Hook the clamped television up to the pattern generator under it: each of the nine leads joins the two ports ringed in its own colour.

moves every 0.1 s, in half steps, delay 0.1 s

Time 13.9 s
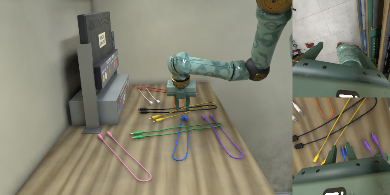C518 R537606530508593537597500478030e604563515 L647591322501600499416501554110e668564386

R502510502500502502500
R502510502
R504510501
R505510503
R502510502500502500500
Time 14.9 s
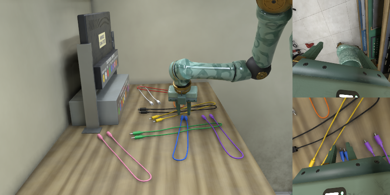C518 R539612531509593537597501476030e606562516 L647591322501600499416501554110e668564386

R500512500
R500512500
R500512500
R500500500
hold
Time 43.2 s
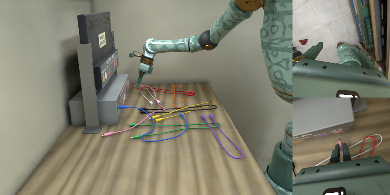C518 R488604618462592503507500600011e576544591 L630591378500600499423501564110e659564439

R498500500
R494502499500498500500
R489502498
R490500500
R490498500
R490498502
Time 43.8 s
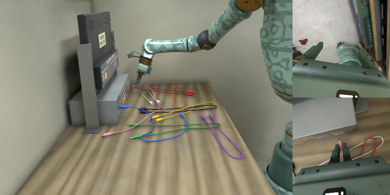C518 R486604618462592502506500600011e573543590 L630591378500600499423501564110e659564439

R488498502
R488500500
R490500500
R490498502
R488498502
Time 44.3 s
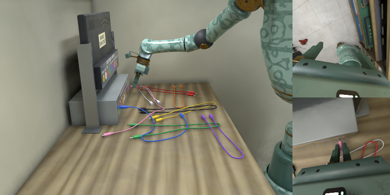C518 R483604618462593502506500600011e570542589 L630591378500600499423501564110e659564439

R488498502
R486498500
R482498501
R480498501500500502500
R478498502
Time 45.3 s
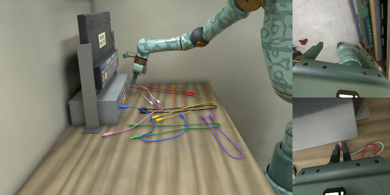C518 R481604618464593502506500600011e565540588 L630591378500600499423501564110e659564439

hold
hold
hold
R500500500500500500500
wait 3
R500500500500500500512
hold
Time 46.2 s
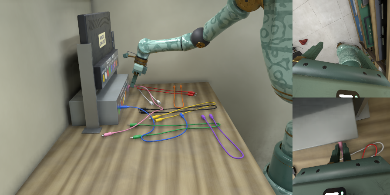C518 R481604618463593502506500600011e566540588 L630591378500600499423501564110e659564439

hold
hold
R506494497
R518478489500500502500
R534466470500496502500
R547460443500488500500
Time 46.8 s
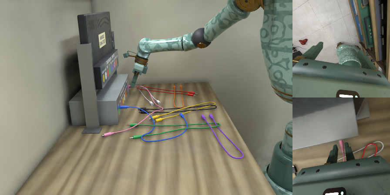C518 R483601616462593502506500600023e573543590 L630591378501600499423501564110e659564439

R549464417500480500500
R546470397498476500500
R542478386498474500500
R537484380498472498500
R532490377500472498500
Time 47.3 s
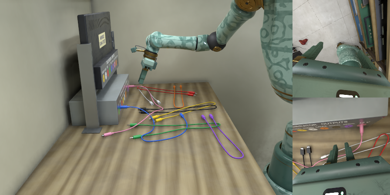C518 R493594596462592497490499599023e586547593 L630591378500600499423501564110e659564439

R528494376500472498500e513514492
R526498376498472500500e504516487
R524502376498472500500e498514486
R524504376498472498500e489512484
R522510377498472498500
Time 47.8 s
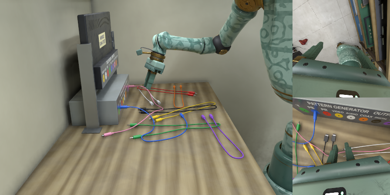C518 R501592564464592488466499594023e590550591 L630591378500600499423501564110e659564439

R520518379500472500500
R519530383500472500500
R518538402498476500500
R511546433498484500500
R506542464
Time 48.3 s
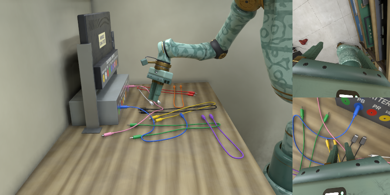C518 R506598534468592480445499583023e585555584 L630591378501600499423501564110e659564439

R502524488e504514485
Re503508493
hold
hold
R507490491
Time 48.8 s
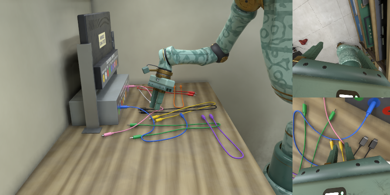C518 R507604530468592478442500582023e585558581 L630591378500600499423501564110e659564439

R511482482500502498500
R512488476
R511504478500504498500
R508522485
R503530493
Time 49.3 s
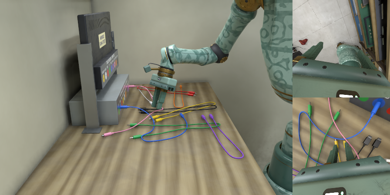C518 R509602526469593479444500583023e585558579 L630591378500600499423501564110e659564439

R497528505
R490522516
R489518520
R489514520
R492510512
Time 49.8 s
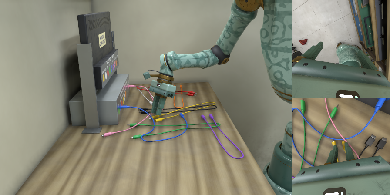C518 R508610527469593479444501583023e585559578 L630591378500600499423501564110e659564439

R497506505
R500510500
R502514500
R502514500
R500510502
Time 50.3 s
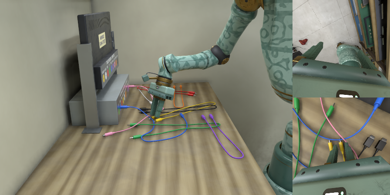C518 R507612528469593479444501583023e585560578 L630591378500600499423501564110e659564439

R500508502
R500506500
hold
hold
R500506500502500500478
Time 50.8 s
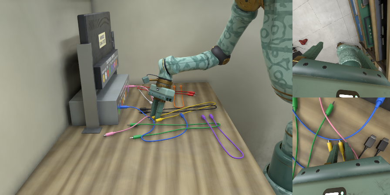C518 R507614529469593479444500583023e586560578 L630591378500600499423501564110e659564439

hold
hold
hold
hold
hold
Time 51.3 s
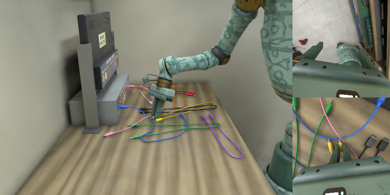C518 R507614528469593479444500583011e586560578 L630591378500600499423501564110e659564439

R509490490
R517472479500504500500e509506494
R516442487500516500500e510504496
R508424509500528500500
R489430544500538500500
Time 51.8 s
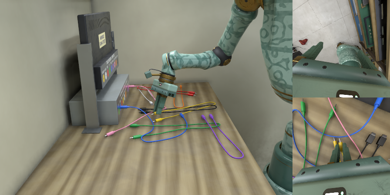C518 R510603527467593483453500588011e587560577 L630591378500600499423501564110e659564439

R470448576500546500500
R457472592500546500500
R449492596500544500500
R440510591500540502500
R435522584500536502500
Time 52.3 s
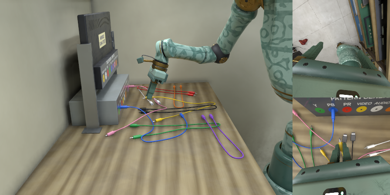C518 R498598549463593496490501600011e584558579 L630591378500600499423501564110e659564439

R435528570502530502500
R436528551502522502500
R444522532502512502500
R458516517
R477508506
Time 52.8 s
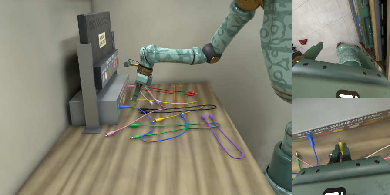C518 R484604560463593503507500600011e576557577 L630591378500600499423501564110e659564439

hold
R498498500
hold
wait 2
R498498498498500500500
R496494499
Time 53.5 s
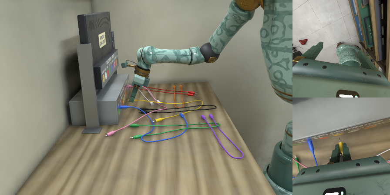C518 R482605561462593503507500600011e573556576 L630591378500600499423501564110e659564439

R492494499
R490496500
R490500500
R490500502
R488498502
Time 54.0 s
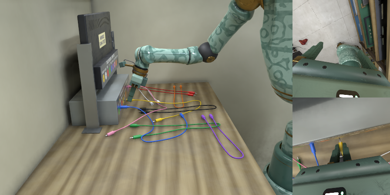C518 R480604560462593502507500600011e571556575 L630591378500600499423501564110e659564439

R486498500
R486500500
R486498502
R486498502
R482498503
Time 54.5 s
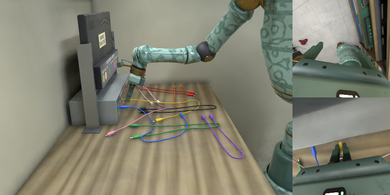C518 R478604561463593502507501600011e569555574 L630591378500600499423501564110e659564439

R478500502
R478500504
hold
R486498502
R492498501
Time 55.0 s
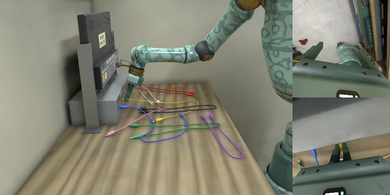C518 R476604561464593502507501600011e567554574 L630591378500600499423501564110e659564439

R494498501
hold
R494498501
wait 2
R500500500500500500500
hold
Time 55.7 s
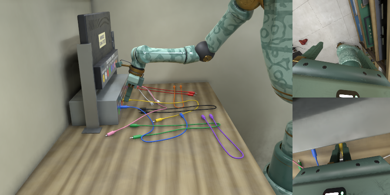C518 R476604561463593502507500600011e567554574 L630591378500600499423501564110e659564439

hold
hold
R500500500500500500512
hold
hold
hold
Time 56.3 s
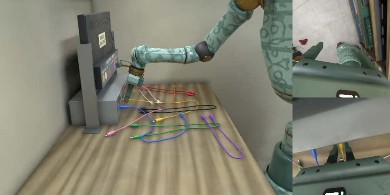C518 R476604561463593502507500600023e567554574 L630591378500600499423501564110e659564439

R506492499
R522476496500500502500
R543458489500502502500
R565444475500504502500
R576454457500508500506
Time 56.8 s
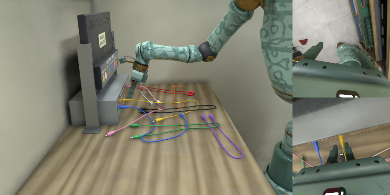C518 R484596558462592503508500600023e574556577 L630591378500600499423501564110e659564439

R573494441500512500500
R559532440500512500500
R534554460
R513552484
R504530497
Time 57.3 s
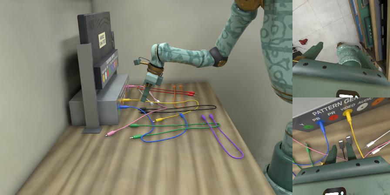C518 R496601547462592506515500599029e582561574 L630591378500600499423501564110e659564439

R502508500
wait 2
R500500500
hold
R500504500
R500512500500500498500
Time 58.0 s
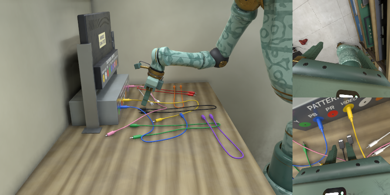C518 R497604547462592506515500599029e583562573 L630591378500600499423501564110e659564439

R500524500
R498532498
R500534500
R502530500
R502524500
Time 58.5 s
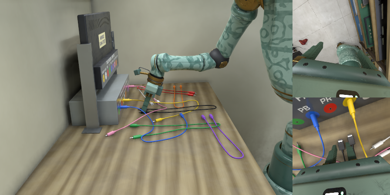C518 R496611547463593506515500599029e583562572 L630591378500600499423501564110e659564439

R500516500
hold
R500504500
R500504500500500498471
hold
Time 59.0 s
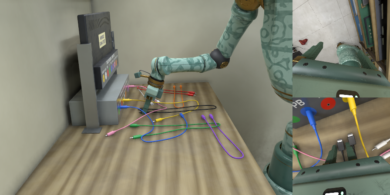C518 R496614547463593505515500599026e583563572 L630591378500600499423501564110e659564439

hold
hold
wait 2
R501480508
R501454520
R502436548500498500500
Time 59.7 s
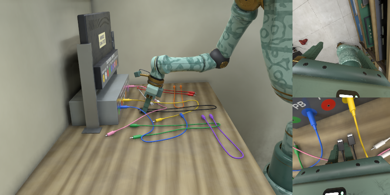C518 R497611548463593505515500599019e583563572 L630591378500600499424501564110e659564439

R507440580500496500500
R506456607500496500500
R502476621500496500500
R493492627502496500500
R486502624502494502500
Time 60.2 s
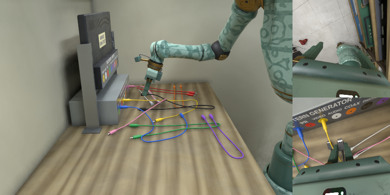C518 R497600575463593504511500599019e588554586 L630591378500600499423501564110e659564439

R471510608
R458514588
R452514555502498500500
R456512528
R473508511
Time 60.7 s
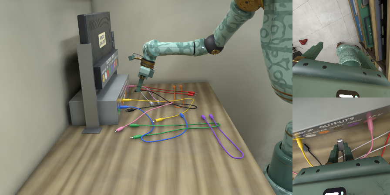C518 R488603594463593503508500600019e581549589 L630591378500600499423501564110e659564439

R488502502
hold
hold
hold
R498500498
R494498499498500500500
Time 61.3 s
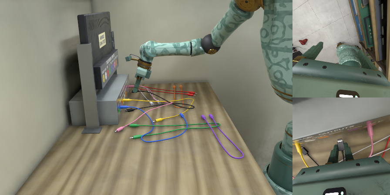C518 R485604595463593504508499600019e577548588 L630591378500600499423501564110e659564439

R492496499
R490498500
R490498500
R490498502
R490498502
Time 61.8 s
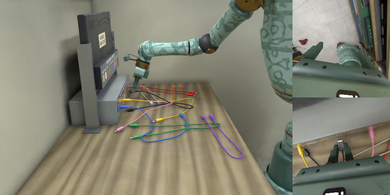C518 R482604595463593503508500600019e575548587 L630591378500600499423501564110e659564439

R490500502
R490500502
R490498502
R490498500
R488498500
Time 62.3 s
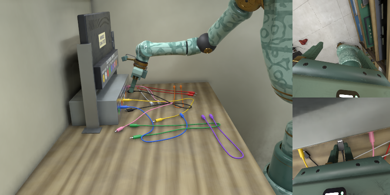C518 R480604595463593503508500600019e572547586 L630591378500600499423501564110e659564439

R486498500
R484498501
R482498503
R482498503
hold
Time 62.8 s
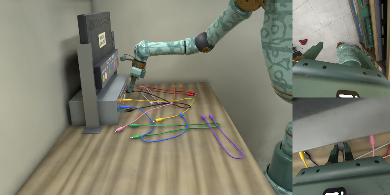C518 R479604595464593502508500600019e570546586 L630591378500600499424501564110e659564439

R486498502
R492498501
R494498501
hold
R494498501
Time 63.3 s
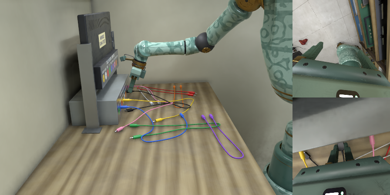C518 R479604595464593503508500600019e570546586 L630591378500600499423501564110e659564439

hold
hold
R500500500500500500500
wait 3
R500500500500500500512
hold
hold
